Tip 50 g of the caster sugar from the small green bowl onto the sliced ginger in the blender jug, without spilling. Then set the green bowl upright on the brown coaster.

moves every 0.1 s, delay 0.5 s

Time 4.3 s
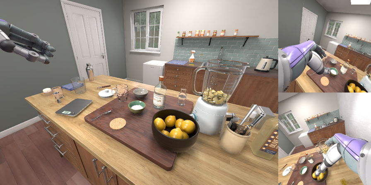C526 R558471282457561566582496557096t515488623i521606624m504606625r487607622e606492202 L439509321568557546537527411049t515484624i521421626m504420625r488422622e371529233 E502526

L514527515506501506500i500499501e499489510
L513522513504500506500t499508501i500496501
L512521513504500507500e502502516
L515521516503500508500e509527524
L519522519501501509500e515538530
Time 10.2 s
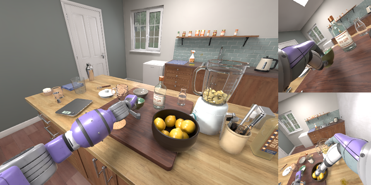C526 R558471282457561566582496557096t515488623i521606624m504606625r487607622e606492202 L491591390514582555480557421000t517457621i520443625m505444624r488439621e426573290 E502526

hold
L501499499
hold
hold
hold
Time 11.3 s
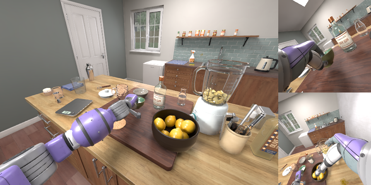C526 R558471282457561566582496557096t515488623i521606624m504606625r487607622e606492202 L492590389514582555480557420000t517457621i519442625m505444624r488439621e427573290 E502526

L447500494500492500500i495518492r500505498e469497484
L447500495500492500500e471496483
L449501495500492500500e474497483
L449499497501492500500t500475487i497520490e477495483
L448501501501492500500
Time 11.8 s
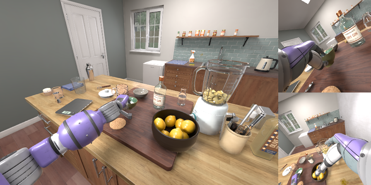C526 R558471282457561566582496557096t515488623i521606624m504606625r487607622e606492202 L477590388510582557486557419000t518458622i525444625m505444623r488438622e417574286 E502526

L449499507501493500500
L449501512500493500500
L450500516500493500500
L450499519500492501500
L452499519500492501500e500490506
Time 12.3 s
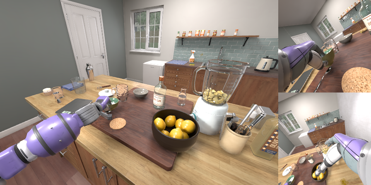C526 R558471282457561566582496557096t515488623i521606624m504606625r487607622e606492202 L449591385502582557498557418000t517457622i522443625m505444623r488439622e402572277 E502526

L453499519501493500500
L451500518501493500500
L452501518501493500500
L454504518501493501500
L467515515502495501500
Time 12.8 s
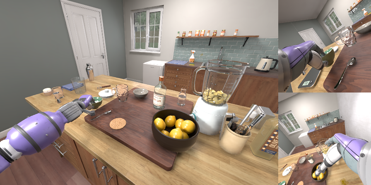C526 R558472282457561566582496557096t515488623i521606624m504606625r487607622e606492202 L422592392494582557509557418000t517457622i523443625m505444623r488439622e398569275 E502526

L479524511503497502500
L492525506
L498519503502499502500
L500513501i497521490m500507497r500503499
L500510500t500481491i497516493m500505498
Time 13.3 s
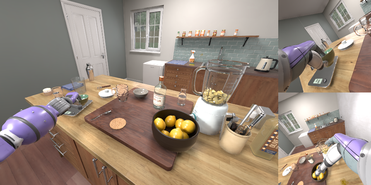C526 R558471282457561566582496557096t515488623i521606624m504606625r487607622e606492202 L396593402487582556519557420000t517457622i523443625m505444623r488439622e402564281 E502526

Lt500493497i500506498m500502499r500501500
Lt501501500i503500500m500499500r500499500
Lt501501500i502499500m500498500r500498500
Lt500502500i501498500m500498500r500497500
Lt500502500i501498500m500497500r500497500
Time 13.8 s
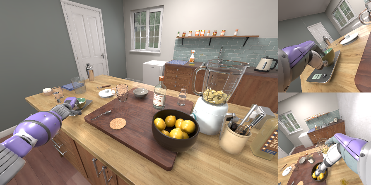C526 R558471282457561566582496557096t515488623i521606624m504606625r487607622e606492202 L390602405484580558520560423000t517457622i523443625m505444623r488439622e410567285 E502526

Lt499506500i500495499m500495500r500495500
Lt498509501i499495500m500495501r500498500
L500501500t498508502r499500500
Lt499506502r500501500
Lt499503501i499500500m500499501r500501500
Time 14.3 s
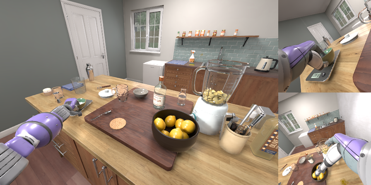C526 R558472282457561566582496557096t515488623i521606624m504606625r487607622e606492202 L390604406483580558520561423003t518460622i523441625m504442624r488437622e411568286 E502526

Li499500500
hold
hold
R501500501499498503500 L500501501499500499500
R502501502498496506500 L499501501498500499500
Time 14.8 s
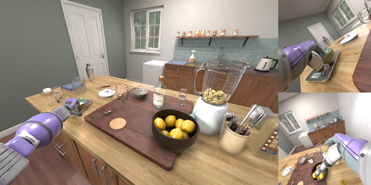C526 R558472282457561566582496557096t515488623i521606624m504606625r487607622e606492202 L390604406483580558520561423018t515470624i522435625m504436625r487434622e411568286 E502526

R505502503497494510500 L499501502498500498500
R506502504497493513500 L498501502498500498500t500498500i500503500m500503500r500503500
R506502504496492515500 Lt500496500i500505500m500505500r500505500
R506503505496491516500 L499500500499500500500i500505500m500505500r500505500
R506503505496491516500 Lt500496500i500505500m500505500r500505500
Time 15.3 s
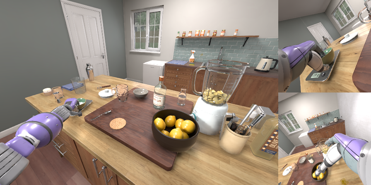C526 R558472282455561565581497558096t515488623i521606624m504606625r487607622e607492203 L390605406484580558520560423020t515471624i521435625m504436625r488435622e411567286 E502526

R505503505496491515500 Lt500497500i500505500m500505500r500501500
R505503505495491515500 L500500500t500497500i500505500m500505500
R505503505495491516500 Lt500496500i500506500m500505500
R505503505496492516500 Li500506500m500505500
R504503505496492516500 Lt500501500i500501500m500506500
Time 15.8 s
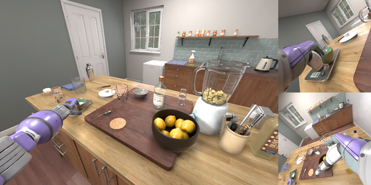C526 R560472284434551554571519568096t515488623i521606624m504606625r487607622e612499208 L390605406485582556521557421013t515468624i521440625m504440625r488438622e412564288 E502526

R504503506496492516500 Lt500499500i500502499m500501499r500501500
R504503506496492516500t500502501i500498501m500497500r500497500 L500499500t501485495i499511496m500504497r500502499
R503503506496492516500t500508501i500492501m500492500r500492500 L500494499t503471488i498518492m500508495r500504498
R503503505496493516500t500511501i500489501m500488500r500488500 L501486499501500500500t505463481i498523489m500511494r500505498
R502502505496493516500t500512500i500487500m500488500r500488500 L503473497502501500500
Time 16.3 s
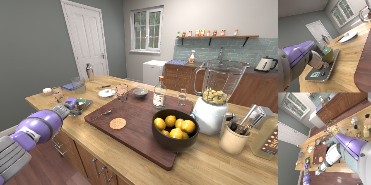C526 R562473286414533539551542575096t515488623i521606624m504606625r487607622e617508213 L390605406485582555521557421003t515464625i521445626m504447626r488439622e412564288 E502526

R502503505495493516500t500512500i500489500m500488500r500488500 L507465494502503500500
R502502505495494516500t500513500i500488500m500488500r500488500 L519463491501509500500e470486484
R502503506496494516500t500514500i500488500m500488500r500488500 L531468488501514500500i498523489m503510495r501503499e472483484
R501503506496494517500t500513500i500489500m500488500r500488500 L537472486501517500500e475482485
R500502506496494517500t500511500i500489500m500488500r500488500 L540474486501518500500
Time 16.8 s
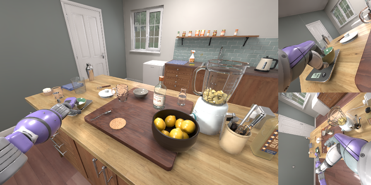C526 R563474288403508524524559577088t515495624i521598626m504599625r488599622e621517217 L390603406485582555521557421000t516464624i524449625m503449625r488441621e410564287 E502526

R500503506495494517500t500502500i500498500m500499500r500494500 L540477486500518500500
R500502506495495517500t501513498i500491499m500496499r500496500 L541474486500519500500
R500502506495495517500t500501500i500497500m500497500 L541474486500519499500
R499501506495495517500i500498500m500499500 L541474486501519499500
R498501506495495517500t500510498i500493499m500495499 L540475487501518499500
